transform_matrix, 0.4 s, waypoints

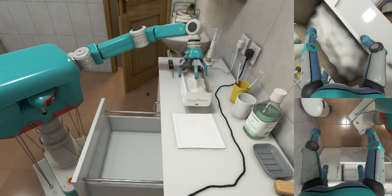R 349 -204 1028, 0 0 -100, 0 100 0, 126, tips 0 -73 123, 72 0 123, 0 72 123, -72 0 123. L 525 604 960, 33 -26 -91, -71 -71 -6, 105, tips 0 59 124, 80 0 120, 0 -59 124, -81 0 119. Camera 883 -46 1402, -55 53 -64, 68 73 2
right matrix: -1.000 -0.001 -0.001 0.349 -0.001 1.000 -0.001 -0.204 0.001 -0.001 -1.000 1.028; gripper: 0.126; thumb: 0.000 -0.073 0.123; index: 0.072 0.000 0.123; middle: 0.000 0.072 0.123; ring: -0.072 0.000 0.123
left matrix: 0.628 -0.706 0.329 0.525 -0.660 -0.706 -0.255 0.604 0.412 -0.057 -0.909 0.960; gripper: 0.105; thumb: 0.000 0.059 0.124; index: 0.080 0.000 0.120; middle: 0.000 -0.059 0.124; ring: -0.081 0.000 0.119

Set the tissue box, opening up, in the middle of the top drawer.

right matrix: -1.000 -0.002 0.000 0.349 -0.002 1.000 -0.001 -0.204 0.000 -0.001 -1.000 1.027
left matrix: 0.625 -0.707 0.331 0.525 -0.659 -0.705 -0.261 0.508 0.418 -0.055 -0.907 0.969; gripper: 0.090; thumb: 0.000 0.020 0.119; index: 0.079 0.000 0.121; middle: 0.000 -0.002 0.109; ring: -0.075 0.000 0.121
